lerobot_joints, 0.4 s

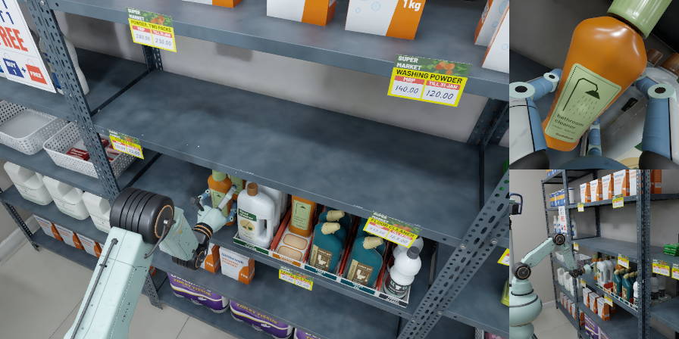R joints -6 47 113 4 -76 90, 680 53 163, 100 3 2, 3 -100 -2, 91, tips 0 -56 146, 43 28 146, -45 28 146. Torso joints 313. Base. Camera -39 -377 1071, 66 30 -69, 41 -91 0
{"j1.pos": -5.6, "j2.pos": 47.1, "j3.pos": 113.5, "j4.pos": 3.8, "j5.pos": -76.5, "j6.pos": 89.6, "grip.pos": 64, "thumb_x.pos": 0.0, "thumb_y.pos": -56.0, "thumb_z.pos": 145.9, "index_x.pos": 42.8, "index_y.pos": 28.3, "index_z.pos": 146.5, "middle_x.pos": -45.2, "middle_y.pos": 28.2, "middle_z.pos": 146.1, "t1.pos": 313.2, "forward.pos": 0.0, "left.pos": 0.0, "turn_left.pos": 0.0}

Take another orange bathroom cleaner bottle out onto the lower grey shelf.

{"j1.pos": -5.9, "j2.pos": 53.2, "j3.pos": 99.5, "j4.pos": 3.5, "j5.pos": -68.3, "j6.pos": 89.3, "grip.pos": 54, "thumb_x.pos": 0.0, "thumb_y.pos": -22.3, "thumb_z.pos": 140.0, "index_x.pos": 35.2, "index_y.pos": 6.3, "index_z.pos": 144.3, "middle_x.pos": -32.5, "middle_y.pos": 6.2, "middle_z.pos": 143.1, "t1.pos": 313.3, "forward.pos": 0.0, "left.pos": 0.2, "turn_left.pos": 0.0}
